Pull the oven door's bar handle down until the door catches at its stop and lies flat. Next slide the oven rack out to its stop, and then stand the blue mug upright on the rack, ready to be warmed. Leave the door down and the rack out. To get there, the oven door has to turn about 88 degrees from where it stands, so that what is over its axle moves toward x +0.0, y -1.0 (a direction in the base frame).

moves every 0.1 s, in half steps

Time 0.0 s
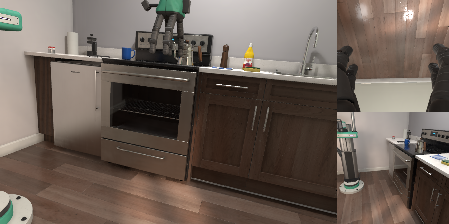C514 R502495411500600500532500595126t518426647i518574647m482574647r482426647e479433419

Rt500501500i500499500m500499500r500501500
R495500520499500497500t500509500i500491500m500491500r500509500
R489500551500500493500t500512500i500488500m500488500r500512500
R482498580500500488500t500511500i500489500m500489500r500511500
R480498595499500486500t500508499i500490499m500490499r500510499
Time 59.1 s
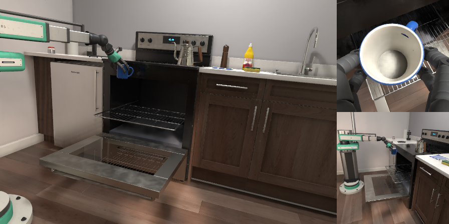C514 R423528638544574551576500435068t519457646i518540646m482540647r482459646e380480588

R500548500e500544500
R500550500e500544500
R498550499e500544500
R498550499e500544500
R500550500e500544500
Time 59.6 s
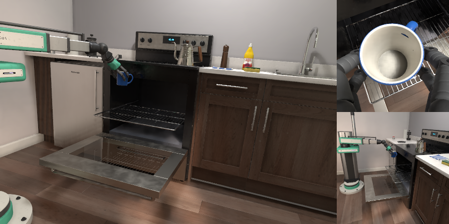C514 R423540638544575550576500435068t519457646i518540646m482540647r482459646e380493588

R501550498e502544501
R501548498504500498500e501544498
R498548499e498544499
R498550499e500544500
R500550500e502544501
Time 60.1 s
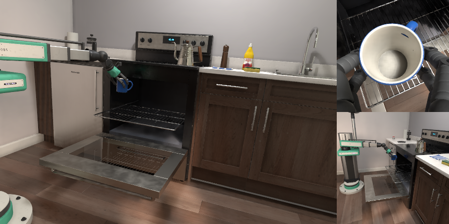C514 R423551638543574551576500435068t519457646i518540646m482540647r482459646e380505588

R500550500e502544501
R500550500e499544502
R498550499e500544500
R498550499e500544500
R500548500e500544500
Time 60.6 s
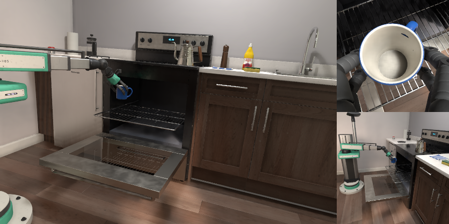C514 R423565638543575551576500435068t519457646i518540646m482540647r482459646e380518588

R500550500e502544501
R500550500e500544500
R500548500e500544500
R500548500e500544500
R498550499e500544500
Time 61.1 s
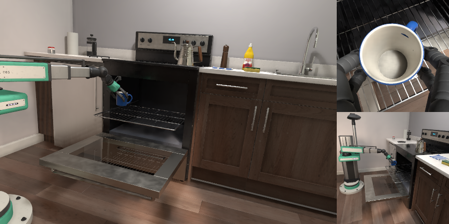C514 R423576638544574551576500435068t519457646i518540646m482540647r482459646e380530588

R498550499e500544500
R500550500e500544500
R500548500e500544500
R500546500e498544499
R499544497e498544496
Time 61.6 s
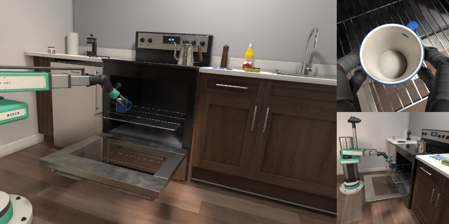C514 R423589638544574551576500435068t519457646i518540646m482540647r482459646e380543588

R499538497e496544495
R500528500e498534496
R500520500e498522499
R500512500e500514500
R500506500e500508500
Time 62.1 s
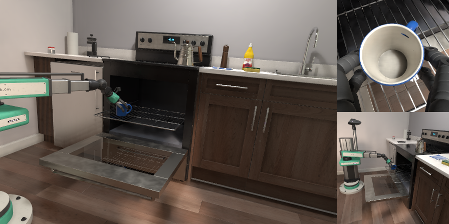C514 R423596637545573552576500435067t519457646i518540646m482540647r482459646e379551587

Re501504503
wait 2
R500506500t500512499i500482498m500482498r500518498
R498506499t500499500i500499500m500499500r500500501
Rt500498500i500501500m500501500r500499500
R498504499t500497500i500502500m500502500r500498500
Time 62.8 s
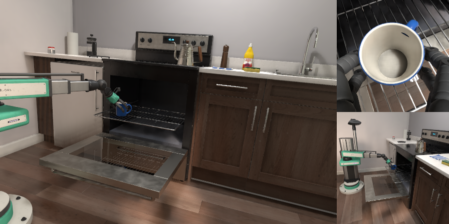C514 R423596637545573552576500435071t519455646i518542646m482542647r482457647e379551587

R497502498t500497500i500503500m500503500r500497500
R494500494t500493500i500509500m500509500r500492500
R485492482504500498500t500486500i500519500m500517500r500485500
R473484466508500493500t500480501i500524500m500523500r500478500
R457478450510500490500t500480500i500523499m500524499r500477499
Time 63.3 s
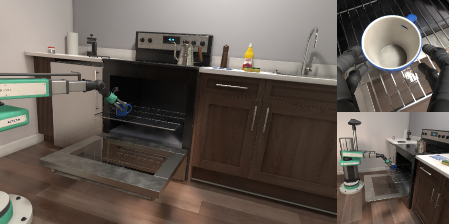C514 R420595633546570554576500435105t519440647i518560647m482558647r482442647e375551582

R449472441513500489500i500514499m500516499r500484499
R443468435516500488500t499493500i500506500
R443466435517500487500
R447468440514500487500
R457472450510500490500
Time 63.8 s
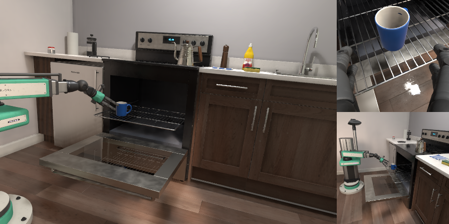C514 R405586617554557563576500435126t518425647i518574647m482574646r482426646e355551560

R476484473506500494500
R492494491
hold
hold
hold
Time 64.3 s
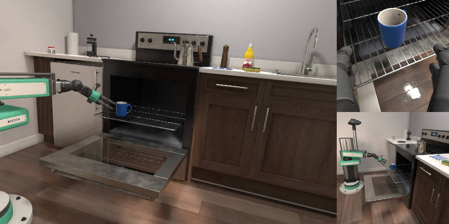C514 R402584613555554564576500435126t518425647i518574647m482574646r482426646e351551555

hold
R499500502
hold
hold
hold
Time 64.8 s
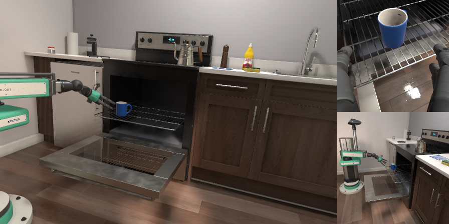C514 R402584613555554564576500435126t518425647i518574647m482574646r482426646e351551555

done
